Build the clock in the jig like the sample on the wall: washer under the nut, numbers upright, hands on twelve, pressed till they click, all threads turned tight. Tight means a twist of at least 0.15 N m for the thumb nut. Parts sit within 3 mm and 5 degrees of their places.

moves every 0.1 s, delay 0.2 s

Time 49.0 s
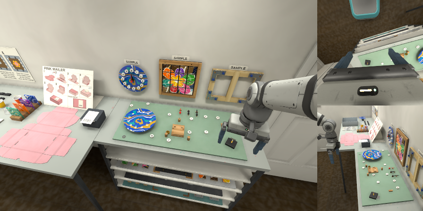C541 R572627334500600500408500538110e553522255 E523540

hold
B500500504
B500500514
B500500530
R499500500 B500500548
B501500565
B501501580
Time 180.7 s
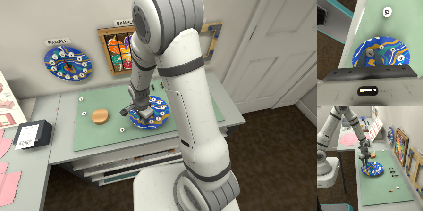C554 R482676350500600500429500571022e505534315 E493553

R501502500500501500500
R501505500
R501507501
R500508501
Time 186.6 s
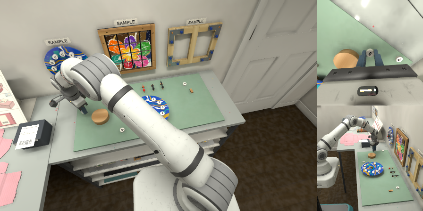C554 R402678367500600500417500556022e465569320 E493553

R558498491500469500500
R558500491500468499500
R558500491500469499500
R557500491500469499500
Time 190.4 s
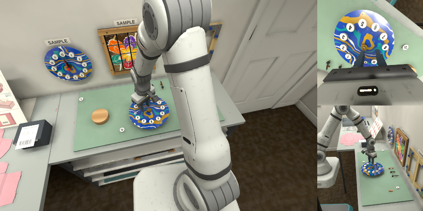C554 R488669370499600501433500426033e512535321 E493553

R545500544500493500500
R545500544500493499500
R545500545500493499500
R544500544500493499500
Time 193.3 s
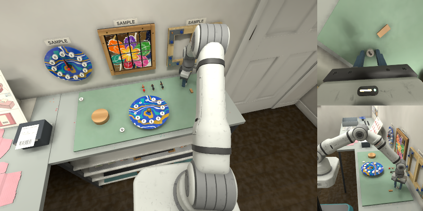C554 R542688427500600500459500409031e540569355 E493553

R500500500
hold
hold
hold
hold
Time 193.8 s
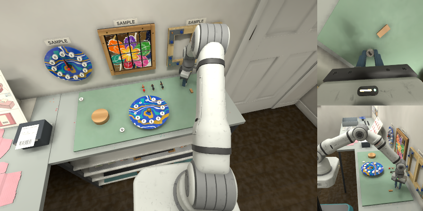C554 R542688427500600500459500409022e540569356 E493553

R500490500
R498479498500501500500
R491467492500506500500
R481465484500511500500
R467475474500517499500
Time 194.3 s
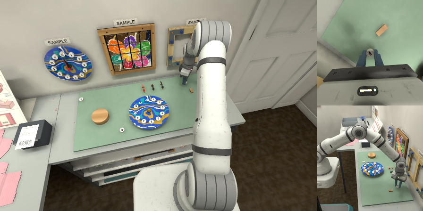C554 R541680426500600500456500410022e539564352 E493553

R457489465500523500500
R453498461500526500500
R453500461499526500500
R453500461499526501500
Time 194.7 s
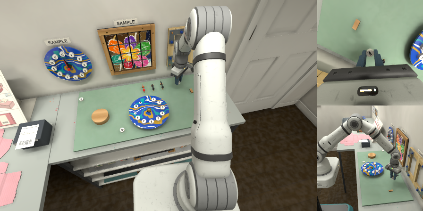C554 R525674413500600501431501428022e531552344 E493553

R452500461500526501500
R453500460500526500500
R453500460500527500500
R453500461500527501500
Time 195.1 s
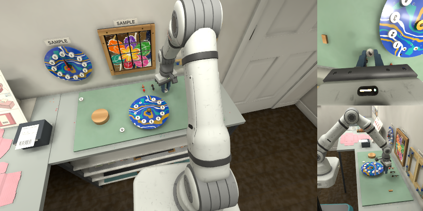C554 R506674396501600501409501458022e520545336 E493553

R453500461500527501500
R453500461500526501500
R453500461500526501500
R456500464500524501500
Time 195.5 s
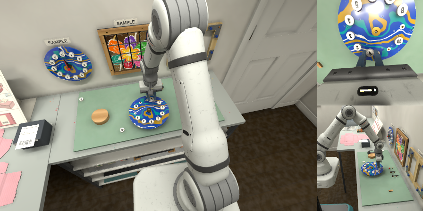C554 R486674380501600501400501495022e509541328 E493553

R462500468499521500500
R473504478499515500500
R484508487500510501500
R494507495
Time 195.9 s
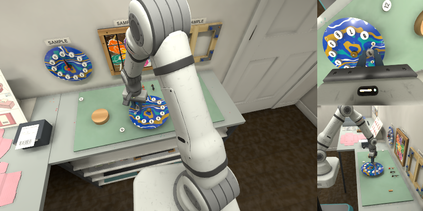C554 R471674367501600500403501524022e501540322 E493553

R498503499500501500500
hold
R500500500
hold
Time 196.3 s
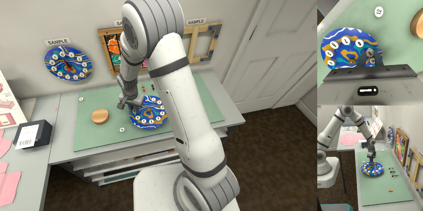C554 R469676365501600500404500528022e499541322 E493553

R501502499
R501505499
R501507499
R501507500
R500504500
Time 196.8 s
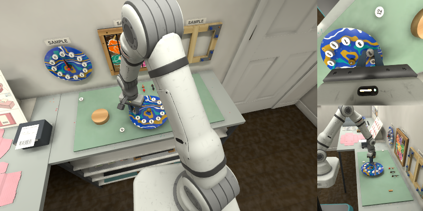C554 R470678365501600500404501528022e499541323 E493553

hold
R500500500
hold
R500500500500500500510
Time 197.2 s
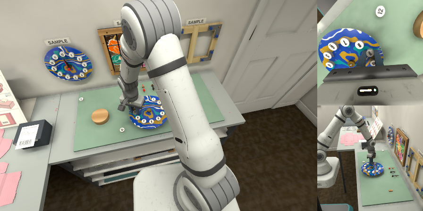C554 R470679365501600500404500528022e498542323 E493553

R500500500500500500507
hold
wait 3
R498491501500499500500
R493482502500498500500
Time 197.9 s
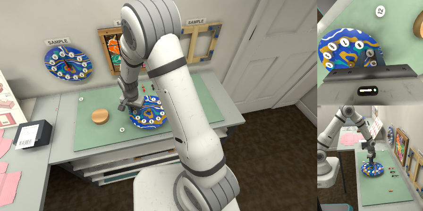C554 R470679365501600500404500528029e498542323 E493553

R477482508501494500500
R460490513502490500505
R448497518503488499500
R444499519504487499500
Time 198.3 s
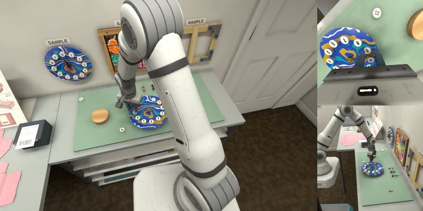C554 R463673367500600501402500522029e495542321 E493553

R442499520504486500500
R442499520503485500500
R442500520503485500500
R442500520504486501500
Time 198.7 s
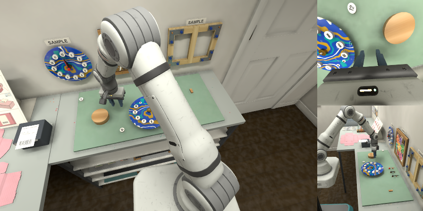C554 R440673375501600506400501503034e484551323 E493553

R442500520504486501500
R442500520504486501500
R442500520504486502500
R443500520504486502500
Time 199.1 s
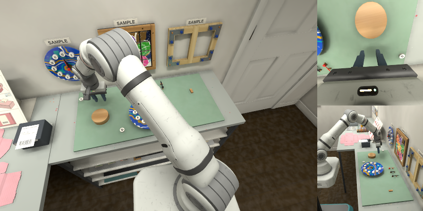C554 R416673383499599511402501482034e472564325 E493553

R446501519503486502500
R451503517503488501500
R467510511502492501500
R483516506502496501500
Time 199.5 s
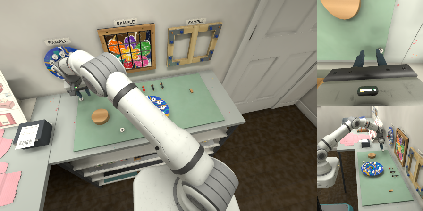C554 R392674391494599515407500463034e462585328 E493553

R495512503
hold
R500499500500500501500
hold
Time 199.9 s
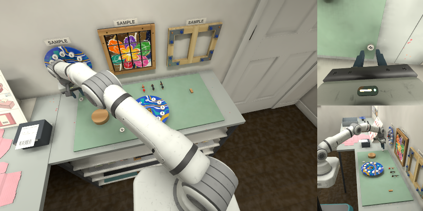C554 R385679393493598516409501458034e460593329 E493553

hold
R499509501
R498519501
R498524501
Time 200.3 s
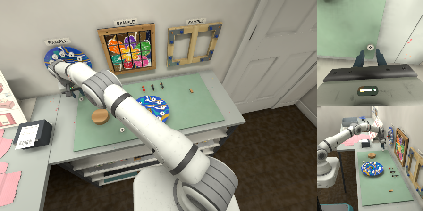C554 R385678393492598516409500458034e460593329 E493553

R499521501
R500512500
hold
hold
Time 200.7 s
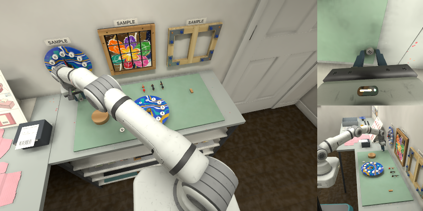C554 R385687393493598516409500458034e459599330 E493553

R500499500500500500466
hold
hold
hold
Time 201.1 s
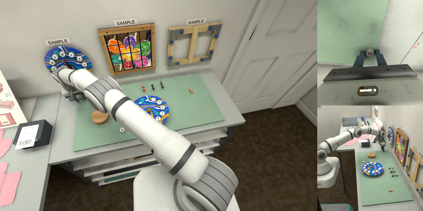C554 R385688393492598516409500458027e459599330 E493553

hold
hold
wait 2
R501490499
R503480499500498500500
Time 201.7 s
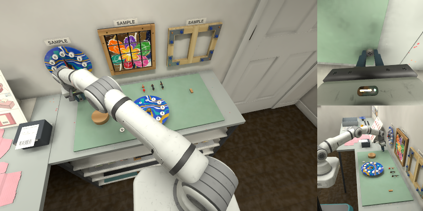C554 R385688393492598516409500458023e459599330 E493553

R511469498500492500500
R523468497500484500500
R539477496500473500500
R552490494500464499500
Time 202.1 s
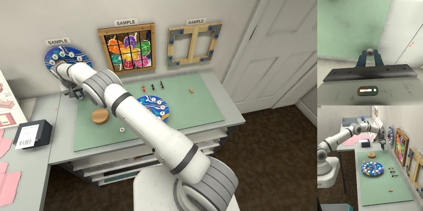C554 R389677393490598515415500448023e463586329 E493553

R558499493499460499500
R559500492499458499500
R560501492499458500500
R560500492500458500500
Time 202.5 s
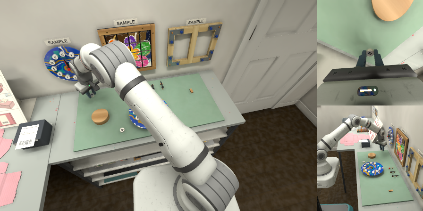C554 R412675390484598508454500411023e476566330 E493553

R559500492500458499500
R559500492500457499500
R559500492500457499500
R560500493500458499500
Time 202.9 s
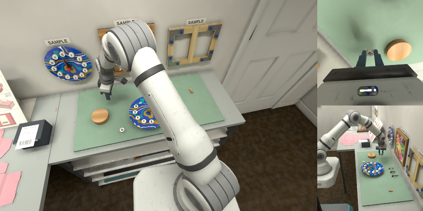C554 R437675387482598498512500401023e489556332 E493553

R559500493500458499500
R557500493500459499500
R551500493499463499500
R542500494500469500500
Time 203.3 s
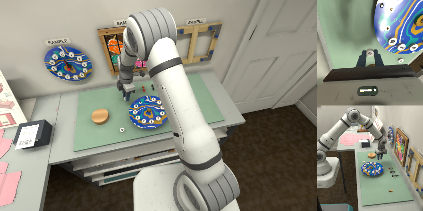C554 R461675385487598489566500425023e501550334 E493553

R530502496500478500500
R519504498500487500500
R508503499500494499500
hold
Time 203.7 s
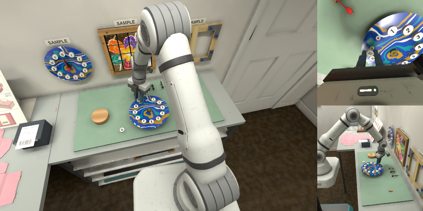C554 R475676383491598485587500451023e506549335 E493553

R500500500
hold
hold
hold
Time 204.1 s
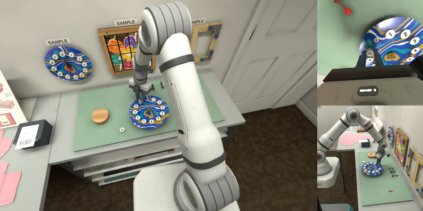C554 R476676383492598485588500452023e506549335 E493553

R499502499
R498505499
R498507499
R499507500
R500505500
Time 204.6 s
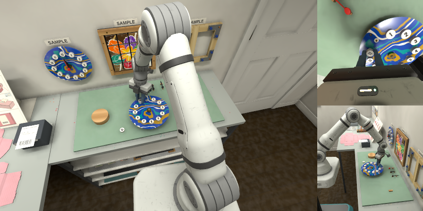C554 R475677383492598485588500452023e505550336 E493553

hold
hold
hold
R500500500500500500510
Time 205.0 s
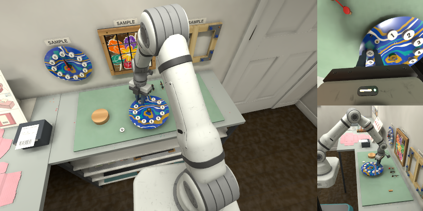C554 R475679383492598485588500452023e505551336 E493553

R500500500500500500506
hold
hold
hold
hold
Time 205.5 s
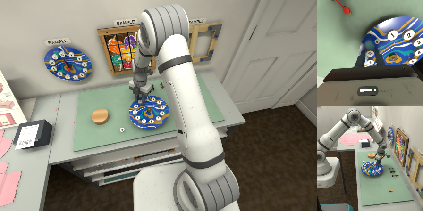C554 R475679383492598485588500452029e505551336 E493553

R500491499500501500500
R499482497500504500500
R494482489501515499500
R490489481502526499505
R486496475502535498500
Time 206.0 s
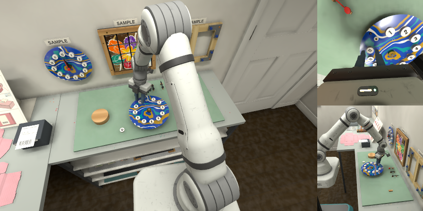C554 R474674381491599486583500444029e506547333 E493553

R485498472502539498500
R484500471502541497500
R485500471501541496500
R485500471501541496500
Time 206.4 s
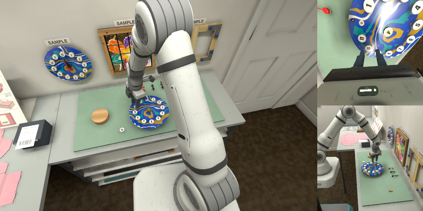C554 R468673370489599495543500410034e503540324 E493553

R484500471500541497500
R484500471500541497500
R485500472499541497500
R485499471499541497500
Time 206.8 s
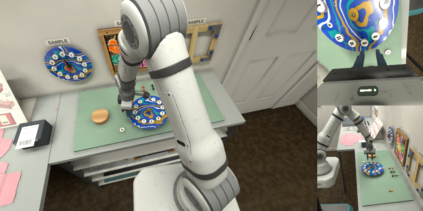C554 R462673358493600501486500401034e498537316 E493553

R485500471498541497500
R486502473498538497500
R487505477498534498500
R492511485498522499500
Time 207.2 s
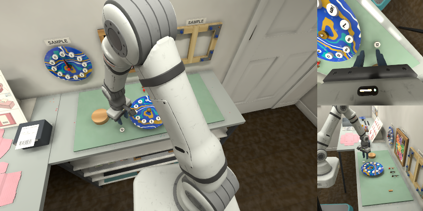C554 R456673346499600502435500424034e493536310 E493553

R496517493498511500500
R499513499
R500505500500501500500
hold
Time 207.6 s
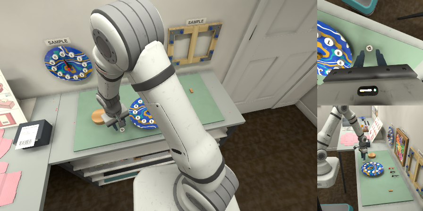C554 R454678342500600500420500440034e489539310 E493553

hold
R501509501
R501518501
R501522501
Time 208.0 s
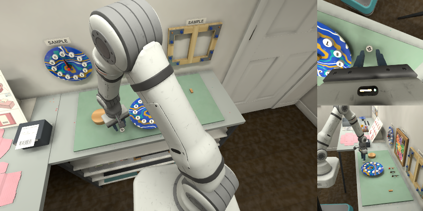C554 R454680342500600500420500440034e488540311 E493553

R501519501
R501512500
hold
hold
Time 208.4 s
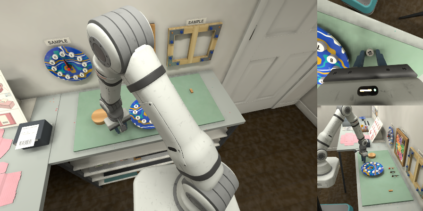C554 R454687342500600500420500440034e485545315 E493553

R500499500500500500466
hold
hold
R500500500
hold
